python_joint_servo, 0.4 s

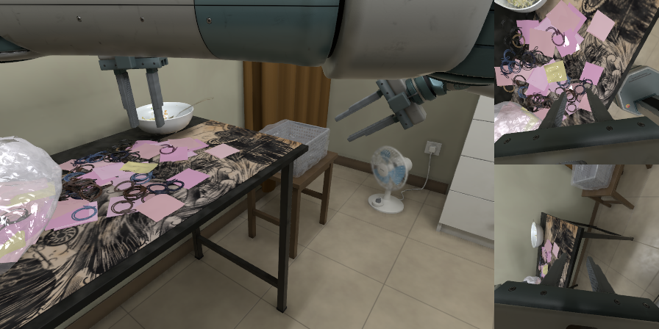R joints 60 22 -78 126 30 -68 136, 536 125 856, 47 64 -61, -36 -49 -79, 50. L joints 98 80 -94 92 -87 94 -2, 510 613 912, -1 -3 -100, -24 -97 4, 50. Torso joints 622. Camera -175 457 1136, 89 -9 -46, -11 -99 -2
right.servo_j([1.040, 0.381, -1.356, 2.199, 0.526, -1.183, 2.379])
right.gripper.move(0.050)
left.servo_j([1.712, 1.402, -1.642, 1.609, -1.512, 1.636, -0.031])
left.gripper.move(0.050)
torso.move(0.622)

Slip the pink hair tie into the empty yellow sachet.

right.servo_j([1.040, 0.380, -1.357, 2.198, 0.526, -1.183, 2.378])
left.servo_j([1.746, 1.466, -1.601, 1.843, -1.517, 1.707, 0.121])
